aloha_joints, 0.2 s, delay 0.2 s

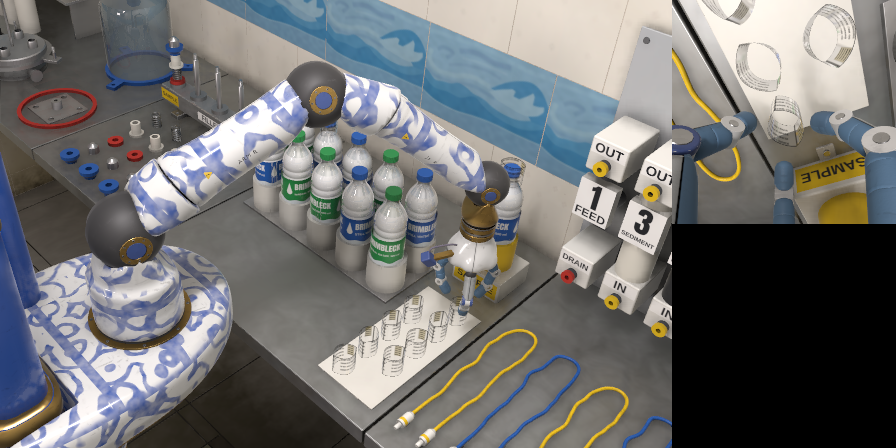R joints 16 56 -22 74 23 54 -82, 554 -271 66, -1 1 -100, 78 63 0, 52, tips 0 -34 146, 29 17 147, -29 17 147. Torso joints 581. Base. Camera -342 -814 1027, 56 55 -62, 72 -69 4
[0.278, 0.980, -0.382, 1.300, 0.396, 0.950, -1.423, 0.36, 0.000, -0.034, 0.146, 0.029, 0.017, 0.147, -0.029, 0.017, 0.147, 0.581, 0.000, 0.000, 0.000]

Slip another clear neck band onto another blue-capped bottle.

[0.277, 0.983, -0.380, 1.305, 0.397, 0.939, -1.423, 0.36, 0.000, -0.035, 0.146, 0.029, 0.017, 0.147, -0.029, 0.017, 0.147, 0.581, 0.000, 0.000, 0.000]
